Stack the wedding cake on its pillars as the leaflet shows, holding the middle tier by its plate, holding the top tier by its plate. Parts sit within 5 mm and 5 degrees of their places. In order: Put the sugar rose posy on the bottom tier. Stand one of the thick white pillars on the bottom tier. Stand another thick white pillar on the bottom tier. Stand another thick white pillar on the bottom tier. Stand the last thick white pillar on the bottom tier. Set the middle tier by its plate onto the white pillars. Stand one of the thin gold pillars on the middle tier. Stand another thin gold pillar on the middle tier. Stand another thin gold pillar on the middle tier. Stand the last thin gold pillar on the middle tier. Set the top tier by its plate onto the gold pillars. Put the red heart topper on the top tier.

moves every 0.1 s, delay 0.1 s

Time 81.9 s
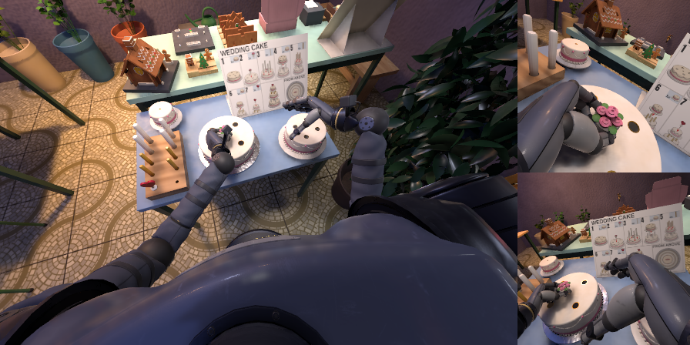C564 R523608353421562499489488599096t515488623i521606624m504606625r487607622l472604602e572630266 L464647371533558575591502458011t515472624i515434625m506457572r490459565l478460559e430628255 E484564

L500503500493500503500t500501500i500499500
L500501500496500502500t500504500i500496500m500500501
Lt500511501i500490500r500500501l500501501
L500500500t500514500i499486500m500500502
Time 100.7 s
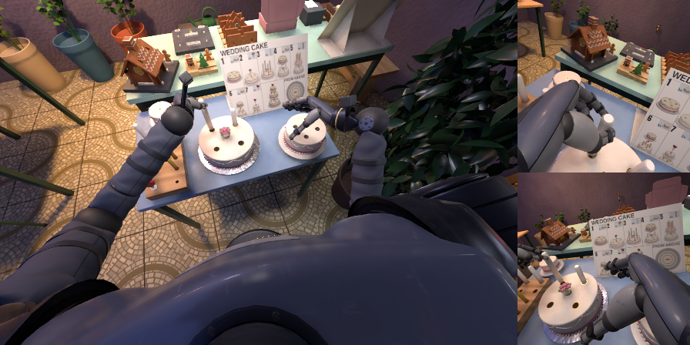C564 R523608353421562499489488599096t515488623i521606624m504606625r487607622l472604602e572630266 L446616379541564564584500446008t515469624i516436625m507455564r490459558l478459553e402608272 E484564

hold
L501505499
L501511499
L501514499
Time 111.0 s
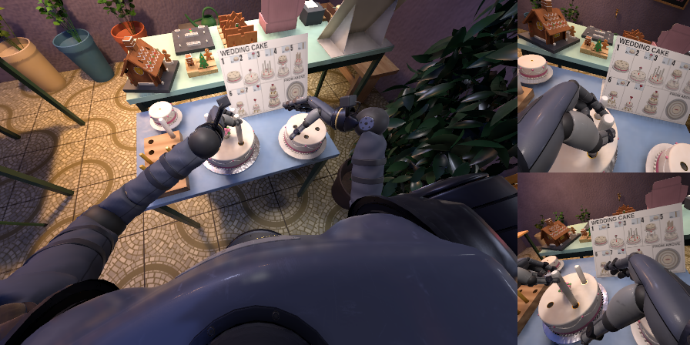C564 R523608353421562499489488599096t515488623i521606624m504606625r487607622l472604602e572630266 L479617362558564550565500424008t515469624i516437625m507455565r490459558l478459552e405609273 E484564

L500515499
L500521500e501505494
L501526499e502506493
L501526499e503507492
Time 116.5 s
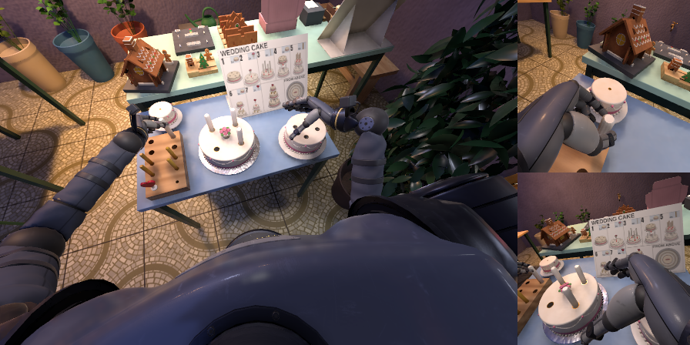C564 R523608353421562499489488599096t515488623i521606624m504606625r487607622l472604602e572630265 L398640380541564564584500446013t515473624i515434625m506457574r490460566l479461559e382599257 E484564

Lt500497500i501505500
Lt500497500i501505500
Lt500499500i500502499
Lt500495499i500506498m500500498r500499498l500500499
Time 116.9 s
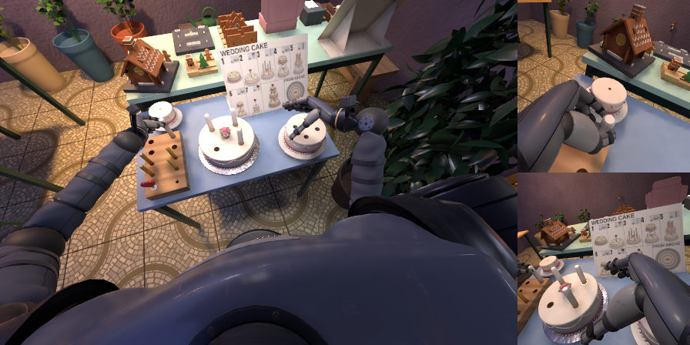C564 R523608353421562499489488599096t515488623i521606624m504606625r487607622l472604602e572630265 L398640380542564564584500446010t515472624i516438626m506457574r490460566l479461559e382599257 E484564

Lt501493498i501507498m500500497r500500497l501500497
Lt501492498m500500497
Lm500500497r500500497l501499497
Li501507498m500500497r500500497
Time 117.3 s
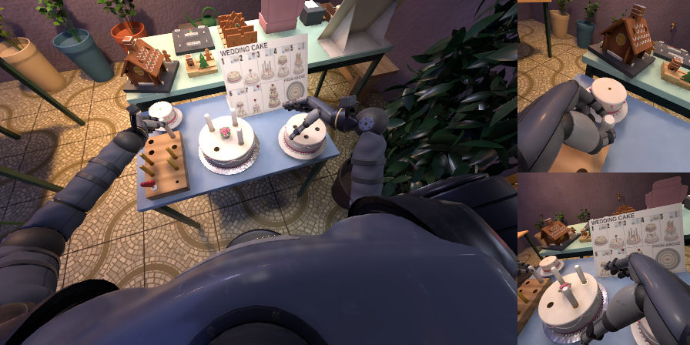C564 R523608353421562499489488599096t515488623i521606624m504606625r487607622l472604602e572630265 L398640380541564564584500446009t515471624i516438625m506456572r490460563l479461557e382599257 E484564

Lm500500497l500500498
L500497500m500500497r500500497l500500498
L500484500
L500470500m500500497r500499498l500499498e489486501
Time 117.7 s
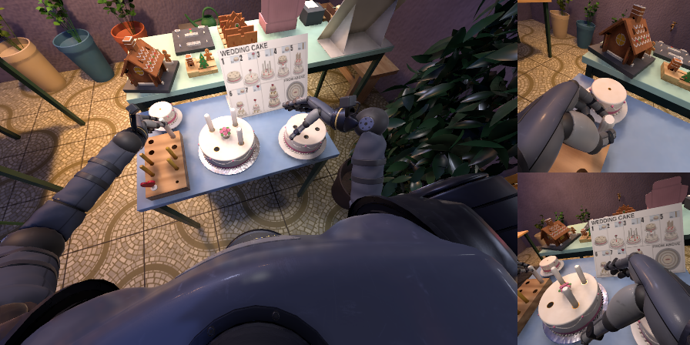C564 R523608353421562499489488599096t515488623i521606624m504606625r487607622l472604602e572630265 L398639380542564564584500446009t515471624i516438625m506456568r490460560l479460554e382599257 E484564

L500460500e487482501
L503457498e488482501
L519464491m500499498r500499499l500499499e493490499
L537476483e499500497
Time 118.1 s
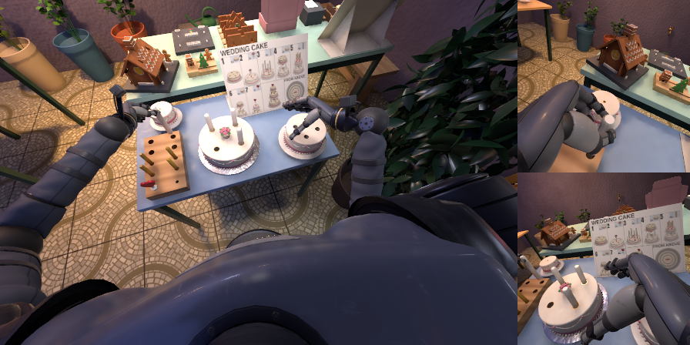C564 R523608353421562499489488599096t515488623i521606624m504606625r487607622l472604602e572630266 L399622379541564565584500446009t515471624i516438625m507456565r490459558l478459553e378592257 E484564

L548485479e504508498
L550488479e507510501
L551491478e510512504
L550491478e512513506
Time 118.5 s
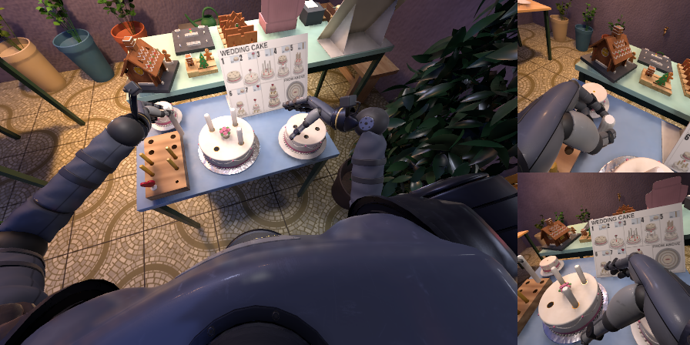C564 R523608353421562499489488599096t515488623i521606624m504606625r487607622l472604602e572630266 L419615370541564565584500446009t515471624i516438625m507455564r490459558l478459552e378594257 E484564

L551492477e515514509
L551492477e518515512
L551494478e521516514
L548498479e524516514
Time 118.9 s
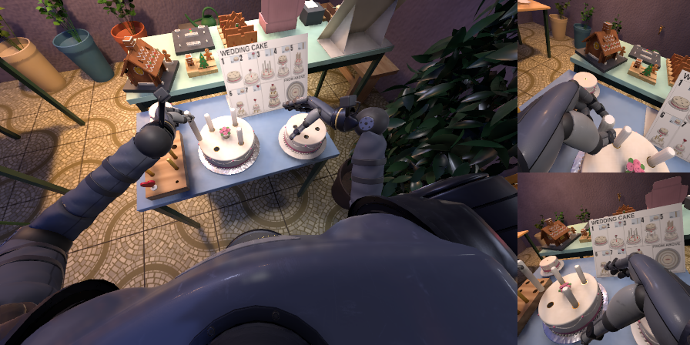C564 R523608353421562499489488599096t515488623i521606624m504606625r487607622l472604602e572630266 L440612360541564565584500446009t515471624i516438625m507455564r490459558l478459552e384599260 E484564

L536507484
L522515490
L509512496
hold
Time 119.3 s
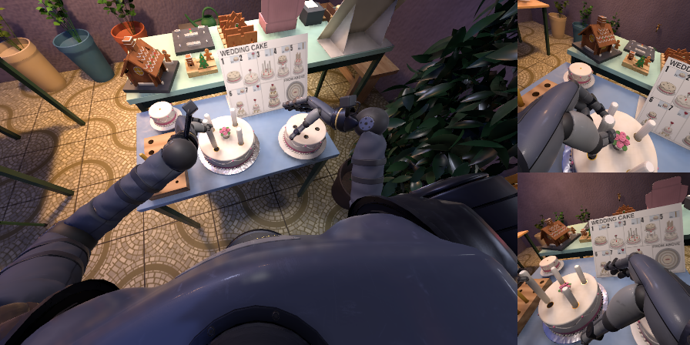C564 R523608353421562499489488599096t515488623i521606624m504606625r487607622l472604602e572630266 L453614355541564564584500446009t515471624i516438625m507455564r490459558l478459552e392606263 E484564

L500500500
hold
L500501500
L500505500
L500510499
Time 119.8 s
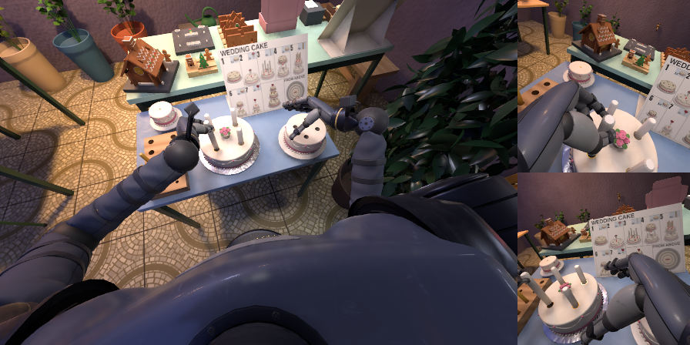C564 R523608353421562499489488599096t515488623i521606624m504606625r487607622l472604602e572630266 L454616354541564564584500446009t515471624i516438625m507455564r490459558l478459552e393607263 E484564

L500514499
L500516499
L500521500e500504494
L500526500e501504493
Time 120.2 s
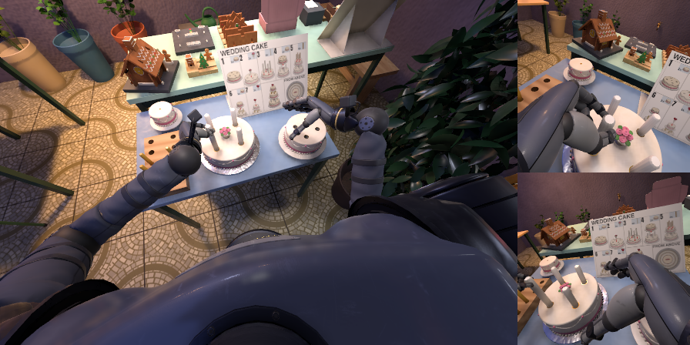C564 R523608353421562499489488599096t515488623i521606624m504606625r487607622l472604602e572630266 L454621354541564564584500446009t515471624i516438625m507455564r490459558l478459552e394608261 E484564

L500526500e502505493
L500523500t501495499i501505499r500499500
L500514500t500498500i500502500
Lt500501500i500499500r500501500
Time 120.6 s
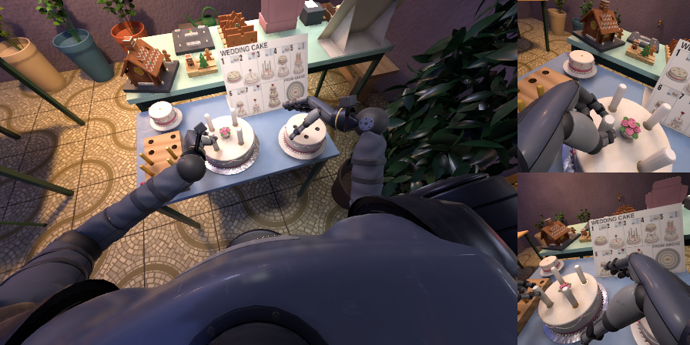C564 R523608353421562499489488599096t515488623i521606624m504606625r487607622l472604602e572630266 L454632354542564564584500446009t515471624i516438625m507455564r490459558l478459552e395610258 E484564

Lt500502500i500498500r500501500
Lt500503500i500497500
Lt500504500i500496500
Li500495500m500499503r500500502l500500502
Li499496500m500501507r500501506l501502505
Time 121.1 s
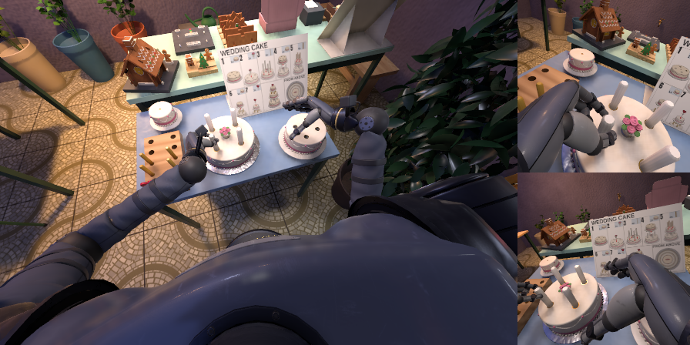C564 R523608353421562499489488599096t515488623i521606624m504606625r487607622l472604602e572630266 L454633354541564564584500446015t515474624i516435626m507455564r490459558l478459552e395611257 E484564

Lm500502508l500501504
Lm500502505r500500504
Lm500501503r500500502l500500502
Lm500500502r500500502
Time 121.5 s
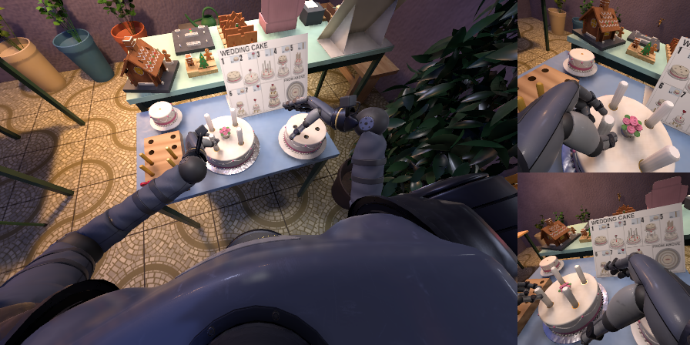C564 R523608353421562499489488599096t515488623i521606624m504606625r487607622l472604602e572630266 L454633354541564564584500446017t515476624i515430626m507457572r490460563l478460556e395611257 E484564

Lr500500502
Ll500500501
hold
L499499499t500503500i500496500
L495491493t500504500i500495500l501501501
L491482487t500504500
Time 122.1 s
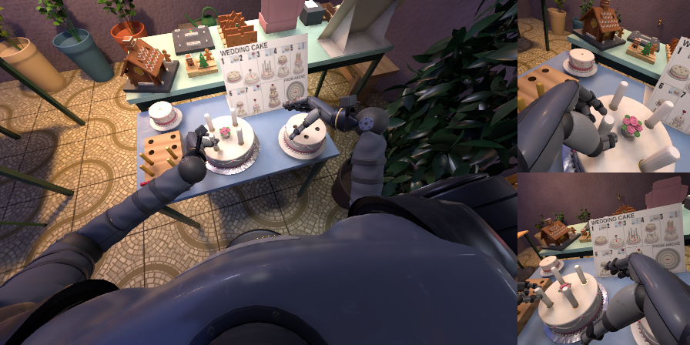C564 R523608353421562499489488599096t515488623i521606624m504606625r487607622l472604602e572630266 L454633354542564564584500446020t515478624i515428626m507457574r490460566l478460558e395611257 E484564

L489475484
L490470484e484488496
L491463486e485485501
L493459489e488486505
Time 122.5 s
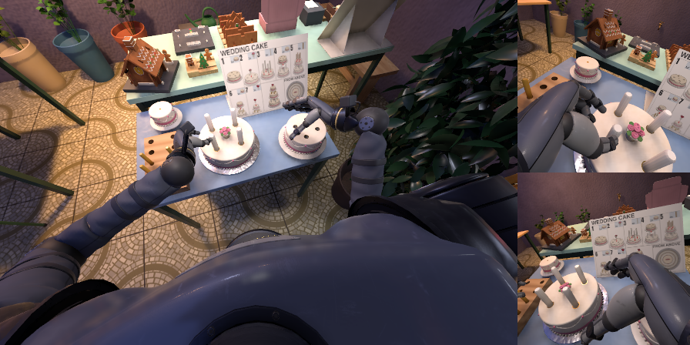C564 R523608353421562499489488599096t515488623i521606624m504606625r487607622l472604602e572630266 L450623348541564564584500446024t515480624i515426626m507457574r490460566l479461559e389607255 E484564

L495465492e492488506
L496474494
L498486497
hold
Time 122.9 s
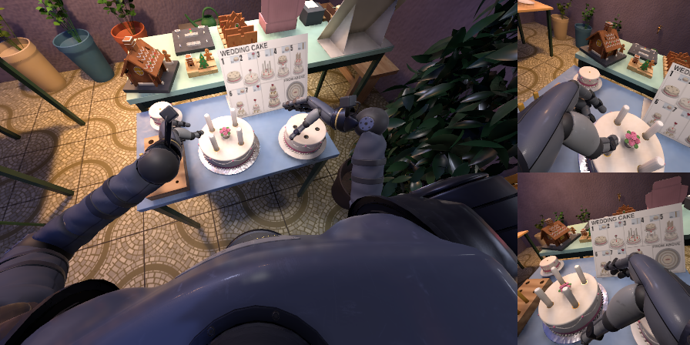C564 R523608353421562499489488599096t515488623i521606624m504606625r487607622l472604602e572630266 L447607344542564564584500446024t515481624i515426626m507457574r490460566l479461559e385602256 E484564

L500500500
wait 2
Lt500507501i500491499m499498505r500500501
Lt499525500i501472496m498487525r499498514l500501505
Lt500543491i504457488m497454540r496476541l499494529
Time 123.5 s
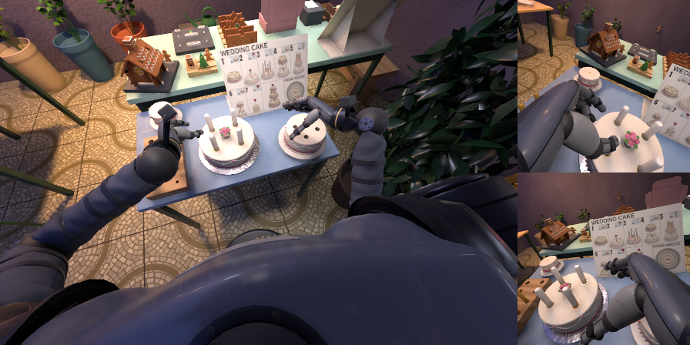C564 R523608353421562499489488599096t515488623i521606624m504606625r487607622l472604602e572630266 L447607344542564564584500446031t515484625i515420625m506456577r490460567l479461560e385602257 E484564

Lt500544484i506461486m498423529r494436545l494460545
Lt500531482i505472485m499427507r496413521l488422525
Lt500515488r500434497l491422494
Lr503469489l495455478
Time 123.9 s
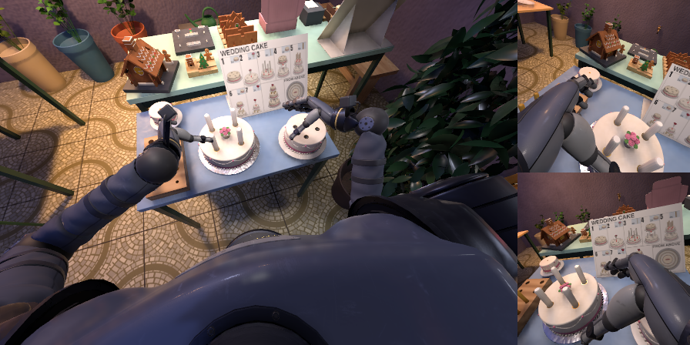C564 R523608353421562499489488599096t515488623i521606624m504606625r487607622l472604602e572630265 L447607344542564564584500446096t514533609i521374610m503378612r485386613l470403605e385602257 E484564

Lr502492494l501486486
Lt500501500r501497498l501496495
Rt500497499i500504498m500502499 Ll500496495
Rt499489495i500513494m500508496r500505498l500502499
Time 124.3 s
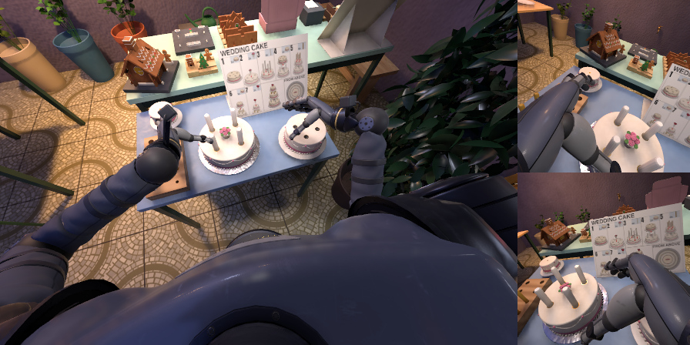C564 R523608353421562499489488599096t515488623i521606624m504606625r487607622l472604602e572630265 L447607344541564564584500446096t515536607i521371607m503370608r487369604l470378587e385602257 E484564

Rt499482490i500518490m500513492r500509495l499507495
Rt502480486i500521485m500519487r500518488l499513489
Rt502486488i500514488m500513490r500518486l498515486
Ri500507492m500511491l499512489
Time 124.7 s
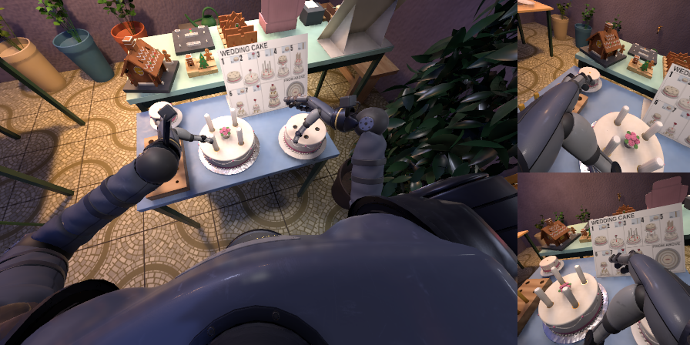C564 R523608353421562499489488599096t515471614i521622616m504620617r487617616l472610598e572630266 L447607344541564564584500446096t515537607i521371607m503370608r487369604l469375584e385602257 E484564

Rt498498497i500503496m500505495r500507494
Rt499499499i500501498l499504495
Rl499504495 L500499500
R500495500l499504495e500496500 L500495500e500495501
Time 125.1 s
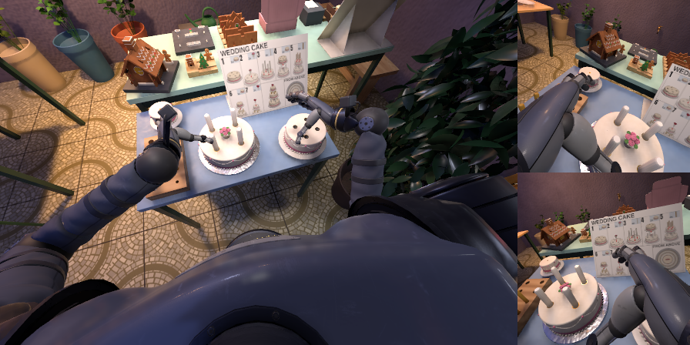C564 R523608353421562499489488599096t515464607i521629607m504630608r487630605l470621588e572630265 L447607344541564564584500446096t515537607i521371607m503370608r487369604l469375584e385602257 E484564

R500487500e500488500 L500487500e500487500
R500479500e500480501 L500479500e500480501
R500474499e501478502 L500474499e500477502
R500475499e501478503 L500474499e500478502
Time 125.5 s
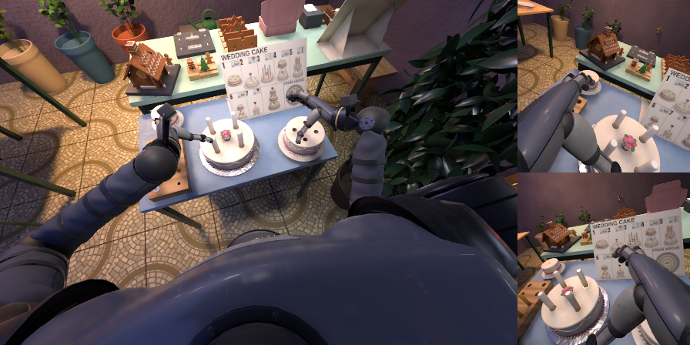C564 R523607353421562499489488599096t515464607i521630607m504630608r487631605l469625584e572631266 L447606344541564564584500446096t515537607i521371607m503370608r487369604l469375584e385603257 E484564

R500477500e501479502 L500477500e500479501
R500479500e500479501 L500479501e500479500
R500481500e499479498 L500481500e500480499
R500488500e498481495 L500487500e500482497
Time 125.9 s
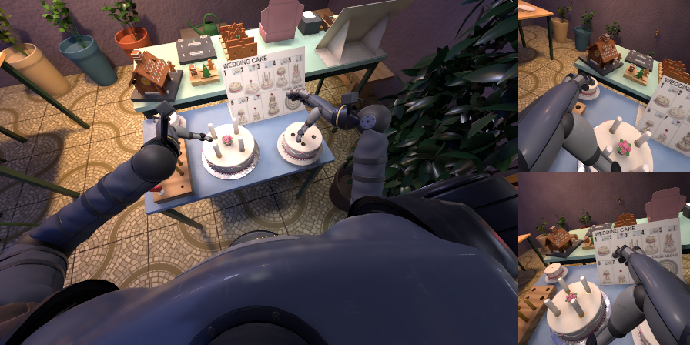C564 R523606353421562499489488599096t515464607i521630607m504630608r487631605l469625584e572631267 L447605344542564564584500446096t515537607i521371607m503370608r487369604l469375584e385603257 E484564

hold
hold
L500501500
hold
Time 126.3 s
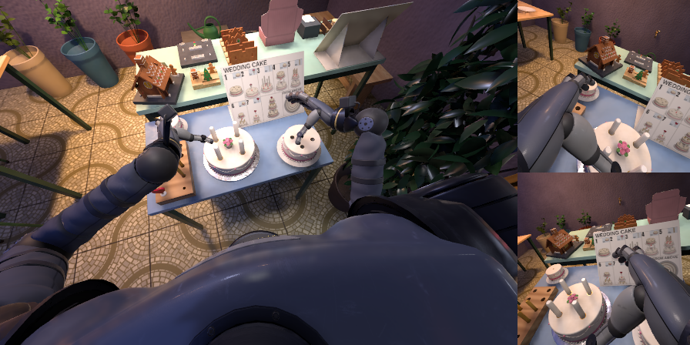C564 R523608353421562498489488599096t515464607i521630607m504630608r487631605l469625584e572630265 L447607344542564564584500446096t515537607i521371607m504370608r487369604l469375584e385602257 E484564

hold
B502500497
B508500485
B517500467
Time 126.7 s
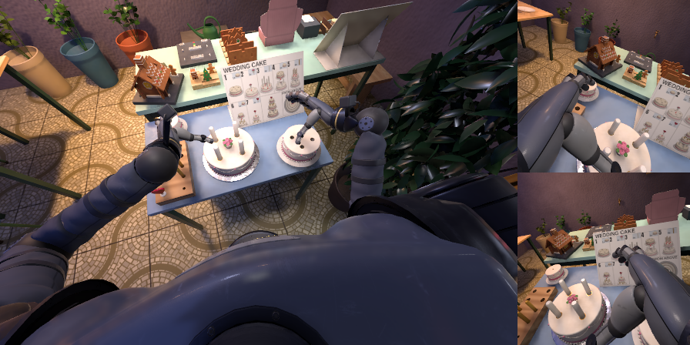C564 R523608353421562499489488599096t515464607i521630607m504630608r487631605l469625584e572630266 L447607344541564564584500446096t515537607i521371607m504370608r487369604l469375584e385602257 E484564

R501501503 L501501503 B526499451
B532498440
B534498436
R502500500 L501500501 B532498441
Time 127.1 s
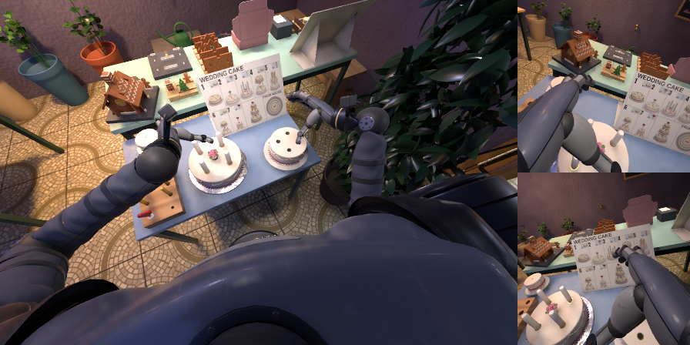C564 R523608353421562499489488599096t515464607i521630607m504630608r487631605l469625584e572630265 L447607344542564564584500446096t515537607i521371607m504370608r487369604l469375584e385602252 E484564

B526499451
R500499497 B518499466
B509500484
R498498498 L499499497
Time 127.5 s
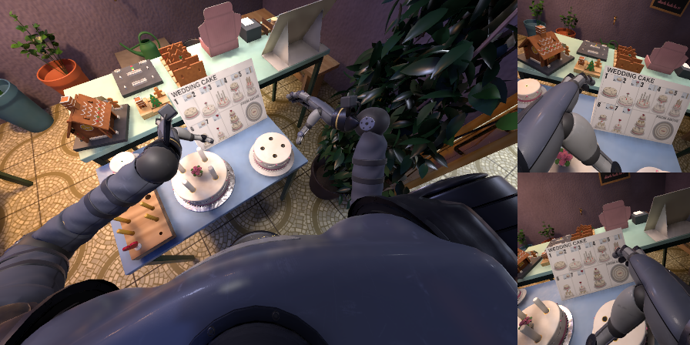C564 R523608352421562498489488599096t515464607i521630607m504630608r487631605l469625584e572629265 L447607344541565564584500446096t515537607i521371607m504370608r487369604l469375584e385602255 E484564

R498498498
L499499498
hold
hold
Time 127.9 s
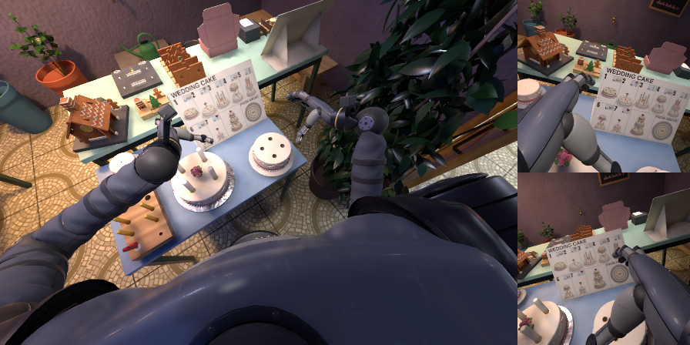C564 R523608353421562499489488599096t515464607i521630607m504630608r487631605l469625584e572630266 L447607344542564564584500446096t515537607i521371607m504370608r487369604l469375584e385602257 E484564

hold
hold
hold
Re518495499
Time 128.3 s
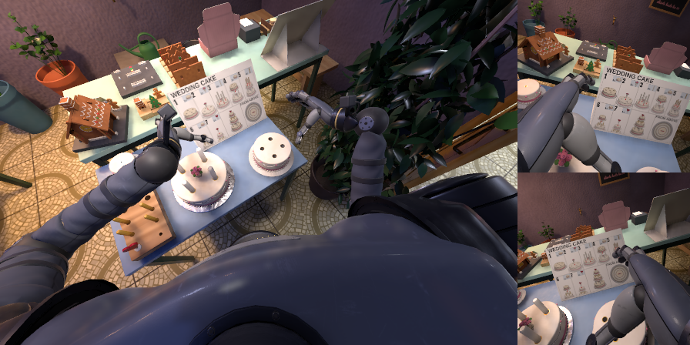C564 R523608353421562499489488599096t515464607i521630607m504630608r487631605l469625584e572630266 L447607344542564564584500446096t515537607i521371607m504370608r487369604l469375584e385602257 E484564

Re537488498
Re545483498
Re544480499
Re543477501
